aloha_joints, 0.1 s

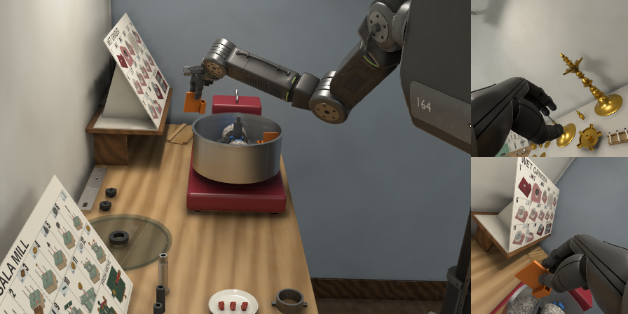R joints -13 40 53 81 -5 -68 56, 230 -794 296, 2 -30 -95, -14 -95 29, 0, tips 13 33 105, 21 44 106, 5 44 105, -9 36 47, -18 35 43. L joints -14 39 -1 121 3 -34 36, 501 309 304, 58 0 -82, -82 0 -58, 22, tips 12 -22 104, 18 -57 106, 3 -57 106, -11 -58 102, -23 -59 92. Torso joints 925. Base. Camera 801 633 795, -40 -82 -40, -91 42 5
[-0.249, 0.677, -0.010, 2.110, 0.051, -0.589, 0.631, 0.28, 0.012, -0.022, 0.104, 0.018, -0.057, 0.106, 0.003, -0.057, 0.106, -0.011, -0.058, 0.102, -0.023, -0.059, 0.092, -0.220, 0.705, 0.923, 1.409, -0.096, -1.181, 0.969, 0.00, 0.013, 0.033, 0.105, 0.021, 0.044, 0.106, 0.005, 0.044, 0.105, -0.009, 0.036, 0.047, -0.018, 0.035, 0.043, 0.925, 0.000, 0.000, 0.000]

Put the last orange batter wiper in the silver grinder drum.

[-0.249, 0.676, -0.010, 2.109, 0.051, -0.589, 0.631, 0.28, 0.013, -0.022, 0.104, 0.018, -0.056, 0.106, 0.003, -0.057, 0.106, -0.011, -0.058, 0.102, -0.023, -0.059, 0.092, -0.181, 0.739, 0.964, 1.317, -0.115, -1.303, 1.002, 0.00, 0.016, 0.051, 0.097, 0.018, 0.034, 0.102, 0.004, 0.037, 0.101, -0.009, 0.035, 0.047, -0.018, 0.035, 0.043, 0.925, 0.000, 0.000, 0.000]
